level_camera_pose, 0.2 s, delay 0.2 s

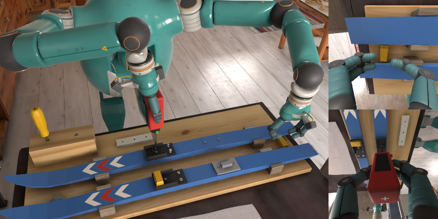R -30 514 592, 16 98 8, -29 -3 96, 35, tips 0 -27 145, 12 25 147, -12 26 147. L 381 677 654, 0 100 1, -98 0 -22, 29, tips 0 24 130, 12 -22 131, -12 -23 131. Base. Camera 740, 0 65 76, 100 1 0
R493628398516598508471497596035t500500500i500500500m500500500 L595669414500600501402500478029t500500500i500500500m500500500 B500500500

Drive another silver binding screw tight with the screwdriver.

R501623403517598508473497596021t500537482i500471488m500471488 L595669414500600501402500478030t500501500i500499501m500501500
